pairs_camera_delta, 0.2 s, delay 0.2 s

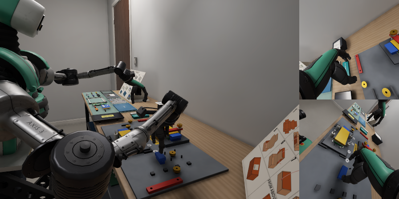R 30 174 688, 0 97 25, -32 -24 92, 39, tips 15 10 124, 15 84 125, 7 44 74, -10 40 66, -21 39 60. L -63 7 1068, 1 97 24, -82 14 -55, 62, tips 15 -8 124, 24 -85 125, 6 -85 125, -10 -40 66, -21 -39 60. Base. Camera 400, 1 -97 -23

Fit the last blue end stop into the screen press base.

R: position x=+12 y=+17 z=-5 rotation rx=-0.2 ry=-0.4 rz=-0.2 grip=-1 thumb thumb_x=+0 thumb_y=+0 thumb_z=+0 index index_x=+0 index_y=+0 index_z=+0 middle middle_x=+0 middle_y=+0 middle_z=+0 little little_x=+1 little_y=+0 little_z=+0 | L: position x=+0 y=+0 z=+0 rotation rx=+0.1 ry=-0.1 rz=+0.0 thumb thumb_x=+0 thumb_y=+0 thumb_z=+0 index index_x=+0 index_y=+0 index_z=+0 middle middle_x=+0 middle_y=+0 middle_z=+0 ring ring_x=+0 ring_y=+0 ring_z=-1 little little_x=-1 little_y=+0 little_z=+0 | base forward=+0 left=+0 turn_left=+0.0
